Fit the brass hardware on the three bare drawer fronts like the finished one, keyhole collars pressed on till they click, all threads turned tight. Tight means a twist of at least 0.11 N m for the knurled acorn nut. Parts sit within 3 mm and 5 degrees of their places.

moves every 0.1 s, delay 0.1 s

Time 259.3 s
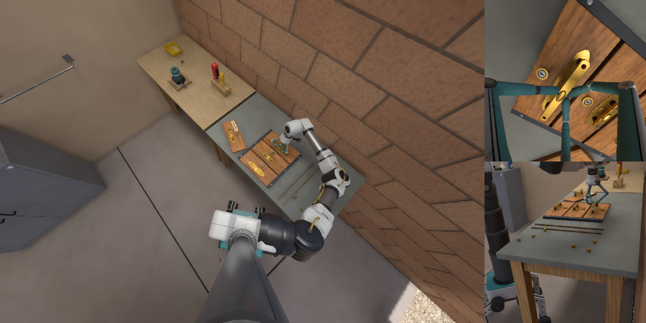C569 R570770381496600506432501427013t500482667i507506666m491506666e612689297

R499506500
R499506499
R499507499
R499507499
R499505499
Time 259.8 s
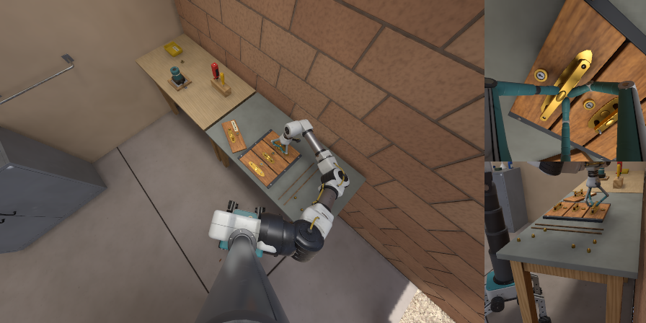C569 R570773381496600506432501427013t500482667i507506666m491506666e612691297

R498503499t500510495i498492497m499494499
R498501499
hold
R499499499
hold
hold
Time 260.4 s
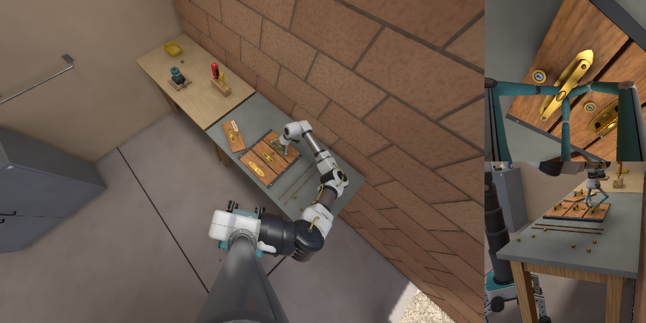C569 R570775381496600506432501427013t500482667i507506667m491506666e611691297

Rt500506497i499495498m499496499
Rt500501500i500499500m500499500
Rt500499500i501500500m499500500
Rt500499500i501501500m498501500
R499499499t500498500i502501500
Rt500498499i503501499m497502500
Rt500496499i504501499m497502500
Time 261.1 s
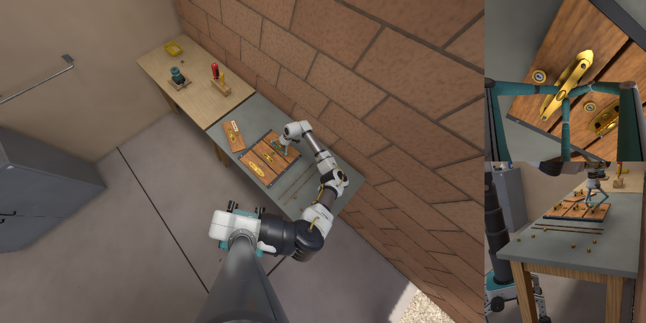C569 R570774381496600506432501427018t500479668i509508667m489508666e612691297

Rt500498500i503501500
Rt500501500i505502500m496502500
Rt500503500i505502501m496501501
Ri504501501
hold
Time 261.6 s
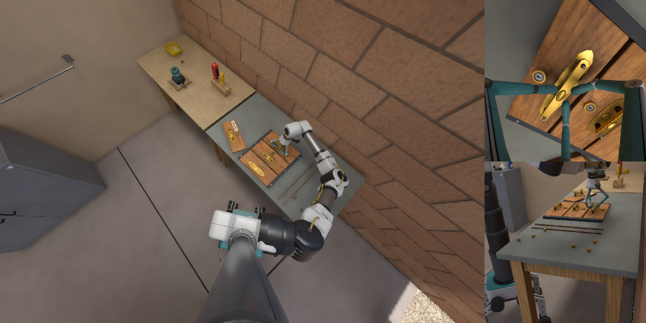C569 R570775381496600506432501427027t500479667i516510667m483510667e612691297

hold
R499491499
R501483498500498499500
R511475491500494499500
R524473482500490499500
R543477470499485498500
